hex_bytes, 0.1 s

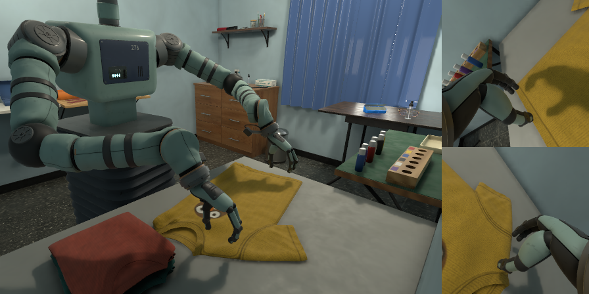R -1 352 446, 0 100 0, 84 0 -54, 50, tips 13 8 104, 18 71 105, 3 71 105. L 200 352 771, 0 100 0, -85 0 53, 50, tips 13 -8 104, 18 -71 105, 4 -71 105. Base. Camera 398, 0 34 94, 100 0 0

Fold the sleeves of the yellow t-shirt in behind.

7FF7FF81D80080080061580080080080080080080080080080080181C8008008005FE800800800800800800800800800800800800
